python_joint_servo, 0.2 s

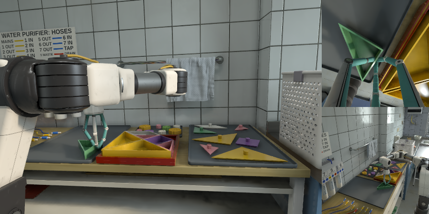R joints 93 39 -87 112 -90 93 -10, 437 -70 32, 0 0 -100, -13 -99 0, 0, tips 0 -7 198, 3 4 199, -4 4 198. Torso joints 303. Base. Camera -361 -464 324, 98 13 -15, 12 -99 -4
arm.servo_j([1.621, 0.675, -1.515, 1.951, -1.575, 1.615, -0.168])
arm.gripper.move(0.000)
arm.move_thumb(0.000, -0.007, 0.198)
arm.move_index(0.003, 0.004, 0.199)
arm.move_middle(-0.004, 0.004, 0.198)
torso.move(0.303)
base.move(0.000, 0.000, 0.000)

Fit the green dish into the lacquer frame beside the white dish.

arm.servo_j([1.632, 0.674, -1.507, 1.949, -1.561, 1.625, -0.169])
arm.gripper.move(0.047)
arm.move_thumb(0.000, 0.022, 0.185)
arm.move_index(-0.030, -0.018, 0.177)
arm.move_middle(0.029, -0.017, 0.178)
